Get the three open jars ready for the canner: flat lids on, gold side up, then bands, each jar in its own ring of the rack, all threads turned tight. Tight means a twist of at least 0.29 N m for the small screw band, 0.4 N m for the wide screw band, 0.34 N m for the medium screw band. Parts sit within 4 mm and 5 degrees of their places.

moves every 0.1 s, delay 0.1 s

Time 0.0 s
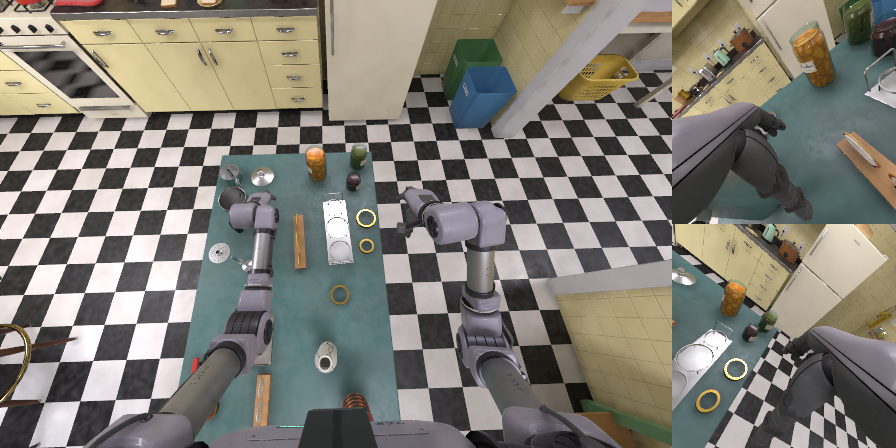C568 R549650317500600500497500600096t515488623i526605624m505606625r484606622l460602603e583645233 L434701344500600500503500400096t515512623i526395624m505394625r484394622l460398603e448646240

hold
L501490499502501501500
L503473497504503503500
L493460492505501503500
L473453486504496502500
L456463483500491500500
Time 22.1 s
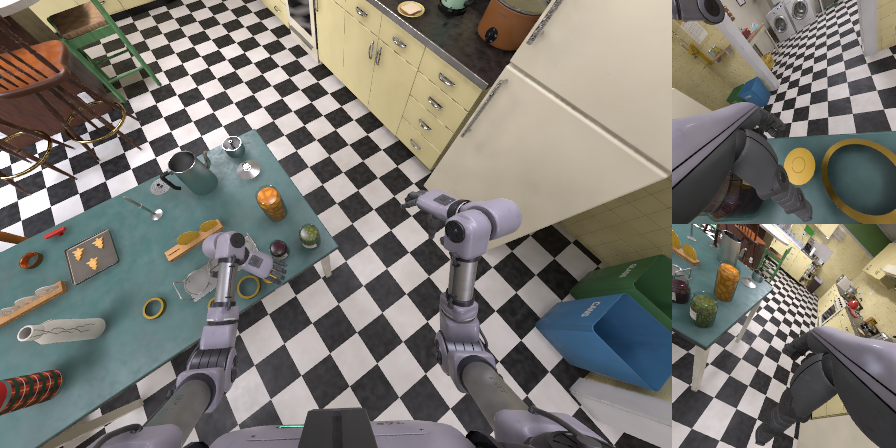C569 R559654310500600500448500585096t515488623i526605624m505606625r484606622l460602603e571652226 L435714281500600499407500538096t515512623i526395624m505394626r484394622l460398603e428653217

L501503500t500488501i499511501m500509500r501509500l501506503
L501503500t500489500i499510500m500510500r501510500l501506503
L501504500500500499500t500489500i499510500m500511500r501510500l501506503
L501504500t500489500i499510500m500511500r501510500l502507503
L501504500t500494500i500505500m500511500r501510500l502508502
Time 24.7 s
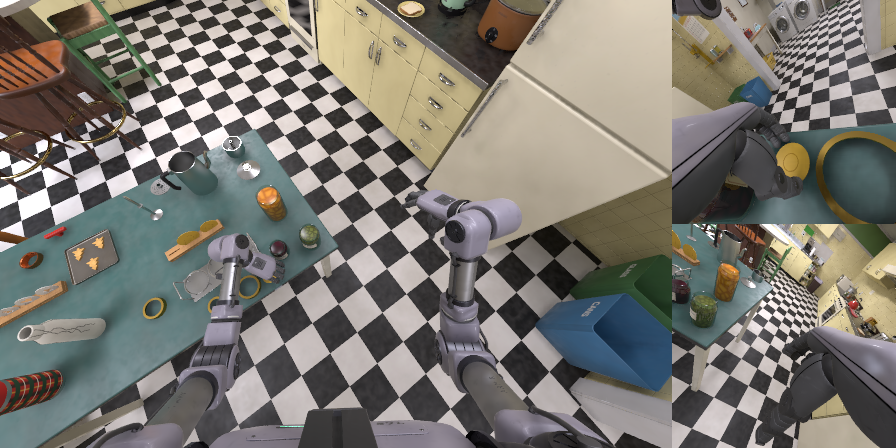C569 R559654310500600500448500585096t515488623i526605624m505606625r484606622l460602603e571652226 L436721281502600499407502537053t515487624i524419626m505419626r486419622l465418609e430653219

hold
L500501500
hold
hold
hold
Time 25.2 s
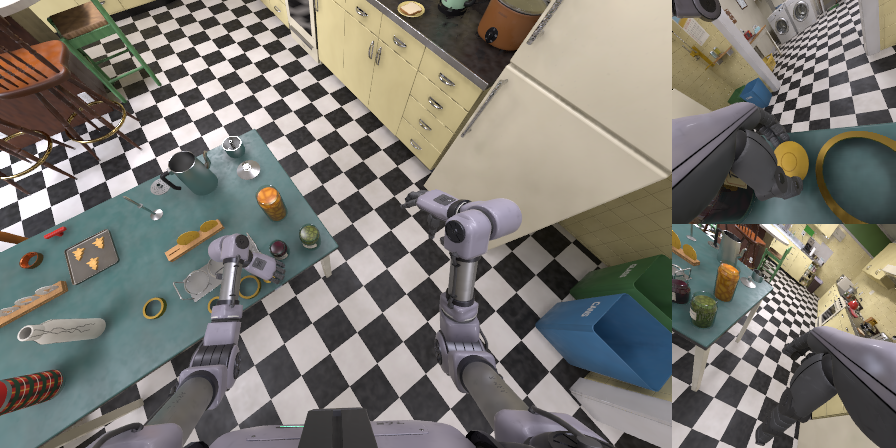C569 R559654310500600500448500585096t515488623i526605624m505606625r484606622l460602603e571652226 L436721281503600499407503538053t515487624i524419626m505419626r486419622l465418609e430653219

Lt500497500i500503500m500503500r500503500l500502500
Lt500494500i499506500m500507500r501506500l501506500
Lt500490500i499509500m500509500r501509500l502508500
Lt500488500i499510500m500510500r501510500l502510500
Lt500489500i499511500m500511500r501511500l502510500
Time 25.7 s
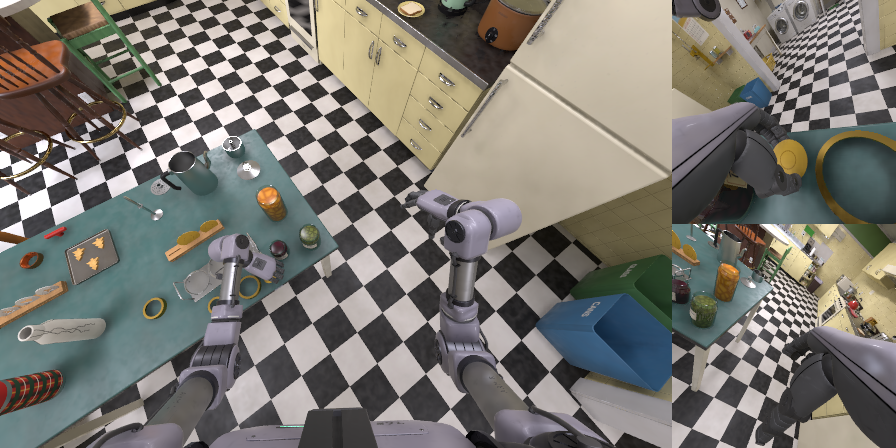C569 R559654310500600500448500585096t515488623i526605624m505606625r484606622l460602603e571652226 L436721281502600499407502538040t515481625i523427626m505427626r487426622l466425610e430653219

Lt500489500i499506500m500506500r500505500l502510500
Lt500501500i499506500m500506500r500505500l501505500
L501501499500501499500t500499499i500502499m500501499r501506500l501505500
Lt501496498i500503499m500501499
hold
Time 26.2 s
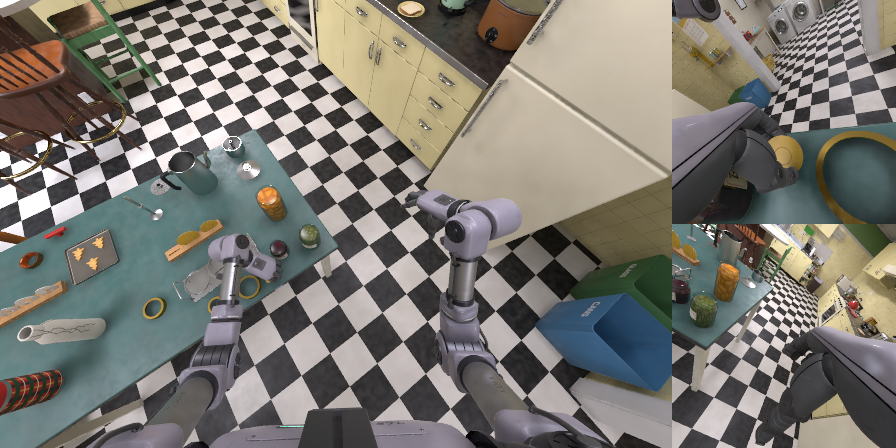C569 R559654310500600500448500585096t515488623i526605624m505606625r484606622l460602603e571652226 L436721281503600500408503539021t515473624i522437625m505436625r488439622l469438610e430653219

Lt501494499i500503500m500502500
Lt500495499i500503499r500498500l500498500
Lt500495499i500503499m500502499
Lt499503502i500498501m500500501
Lm500499501
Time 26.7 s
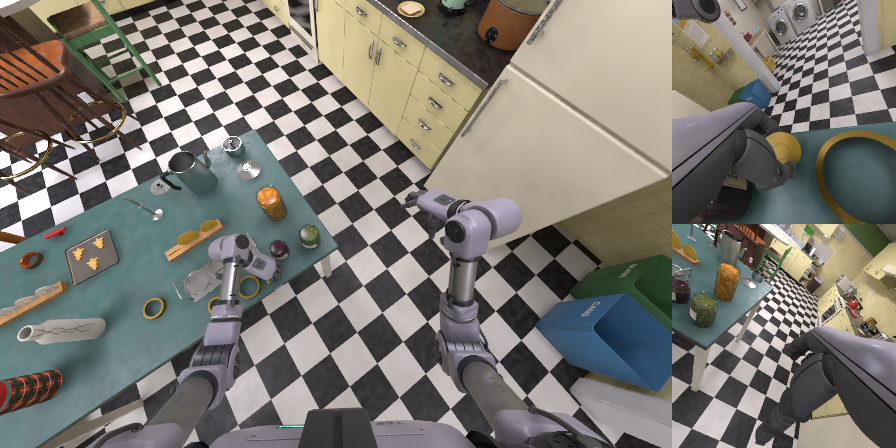C569 R559654310500600500448500585096t515488623i526605624m505606625r484606622l460602603e571652226 L436721281503600499408503539011t516466622i522441624m505439624r488438622l469437610e430653219

Lt500499500i500500501m500501500
Lt501492498i500505499m500503499
Lt500500501i500499500m500501500
Lt500503501i500498500m500499500
hold
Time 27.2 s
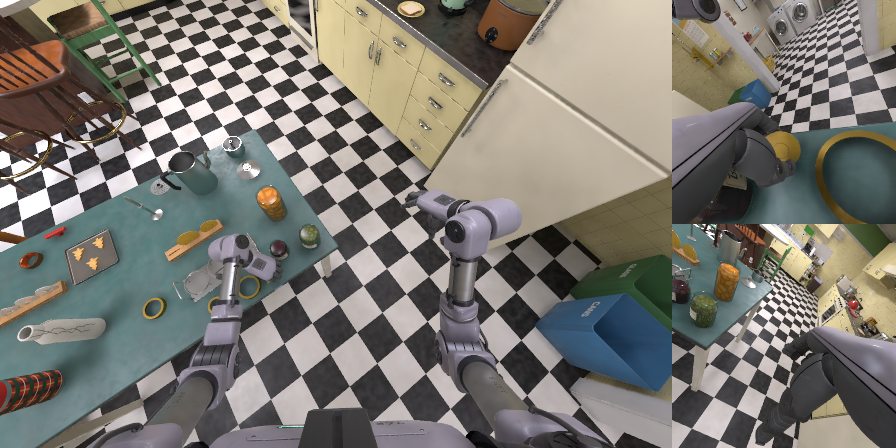C569 R559654310500600500448500585096t515488623i526605624m505606625r484606622l460602603e571652226 L436721281503600499408503539011t515465624i522440625m505439625r488437622l469437610e430653219

Lm500499500
L500500500
hold
Lt499502501
L500500500500500501500
hold
L500501500
hold
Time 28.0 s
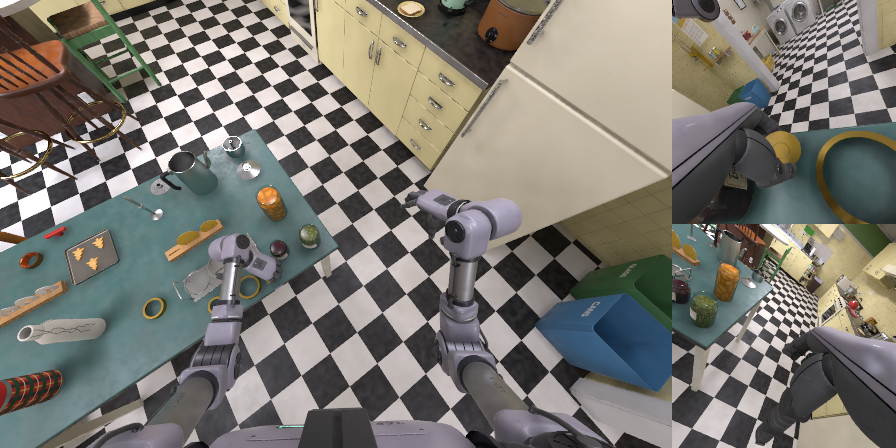C569 R559654310500600500448500585096t515488623i526605624m505606625r484606622l460602603e571652226 L436721281502600499408502539016t515469625i522438625m505438625r488437622l469437610e430653219

hold
L500497500t500501500
L501494500
L501492499
L501492499t500499500
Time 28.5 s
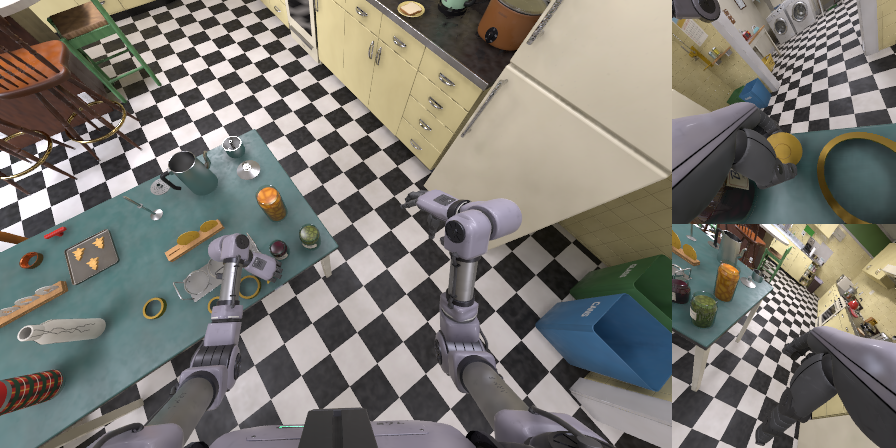C569 R559654310500600500448500585096t515488623i526605624m505606625r484606622l460602603e570652226 L436720281502600500408502539016t515469625i522438625m505438625r488437622l469437610e430653219

L501492499
L501492500
L501492500
L501493500
L501495500
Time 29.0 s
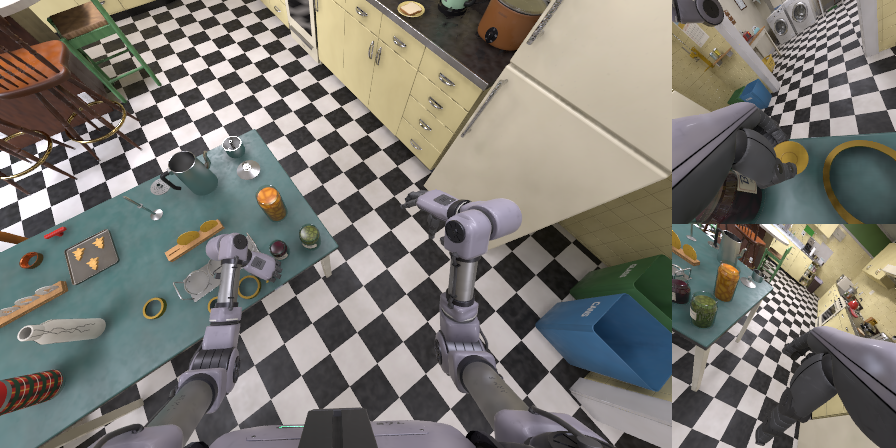C569 R559654310500600500448500585096t515488623i526605624m505606625r484606622l460602603e571652226 L437716281502600499408502539015t515468625i522438625m505438625r488437622l469437610e429653217

hold
hold
hold
hold
hold
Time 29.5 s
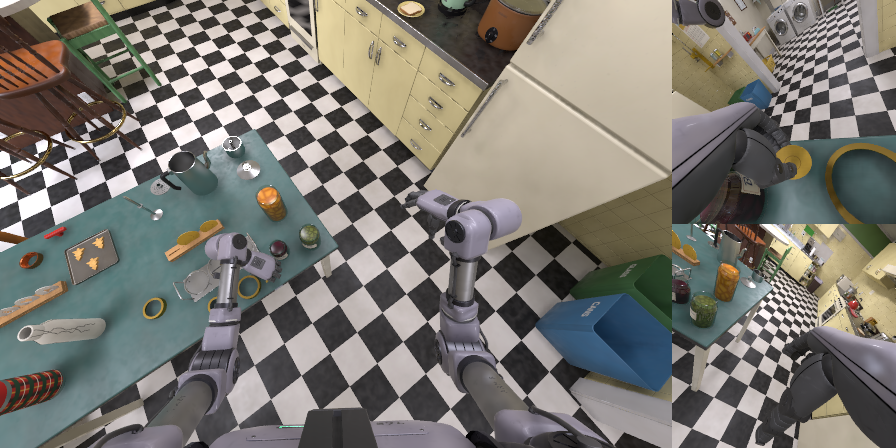C569 R559654310500600500448500585096t515488623i526605624m505606625r484606622l460602603e571652226 L437714280502600499408502539015t515468625i522438625m505438625r488437622l469437610e429653217

hold
hold
Lt500496500i500502500m500502500r500503500l501503500
Lt500494500i500505500m500504500r501506500l501506500
Lt500494500m500504500l501506500
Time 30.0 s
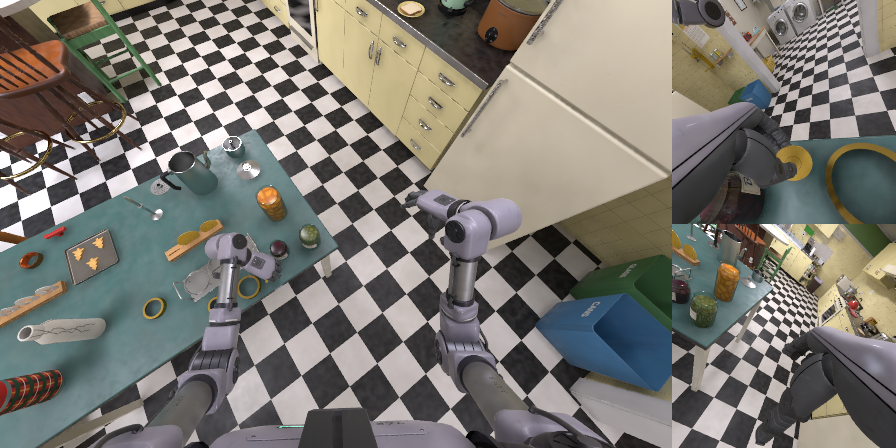C569 R559654310500600500448500585096t515488623i526605624m505606625r484606622l460602603e571652226 L437714281502600499408502539014t515467625i522439625m505439625r488438622l469437610e429653217

Lt500494500i500505500m500505500r501506500l501506500
L500500500500501500500t500494500i500505500m500505500r501506500l501506500
L500499500t500499499m500505500r500505500
L500493500499500500500t501494498i500502499m500500499
L500488500499499500500t501488496i500504498m500500499
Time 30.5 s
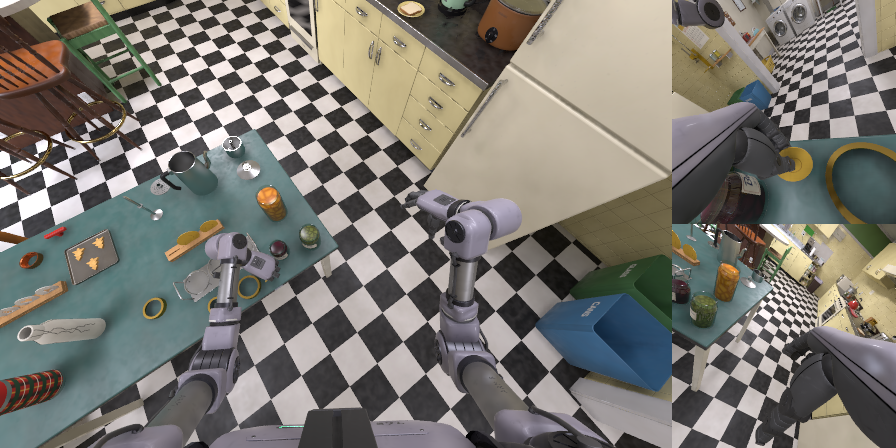C569 R559654310500600500448500585096t515488623i526605624m505606625r484606622l460602603e571652226 L437714281502600500408502539003t515462626i521444626m505445626r489447622l471447610e429653217

L500486500t502485495i500504498m500500499
L500488500t501488496i500506498m500502499r500502499
L500493500i499507497r500504498
Li499508497m500503498
Lm500503499r500503499
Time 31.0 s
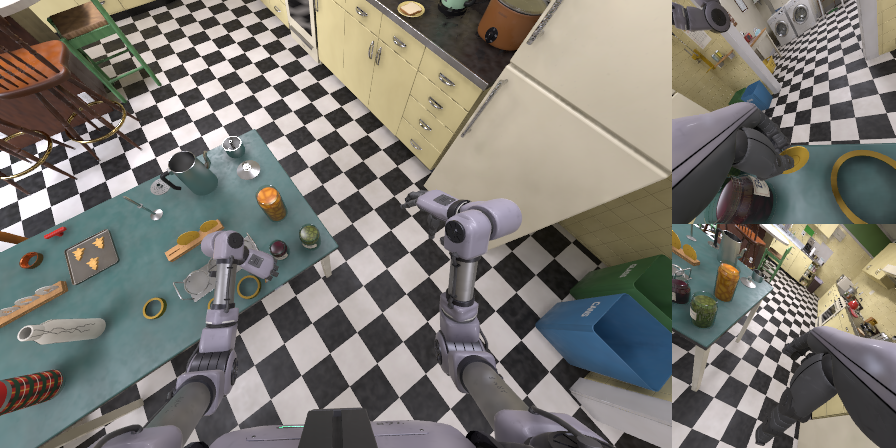C569 R559654310500600500448500585096t515488623i526605624m505606625r484606622l460602603e571652226 L437709281502600499408502539000t515459624i521444625m505444625r489449622l471448610e428653216

Lr500502499
L500498500499498500500
L500487501497492502500
L501475503494484505500
L502469506490476508500
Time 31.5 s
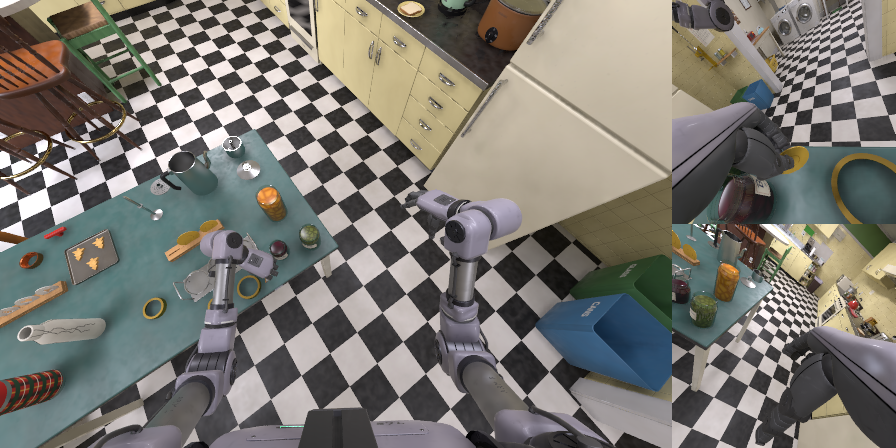C569 R559654310500600500448500585096t515488623i526605624m505606625r484606622l460602603e571652226 L437706281501600497406502534000t515459624i521444625m505445625r489449621l471448610e427653216

L504469508488470509500
L504474511487467510500
L505482513486466510500
L505488516486466511500
L505491517487467511500
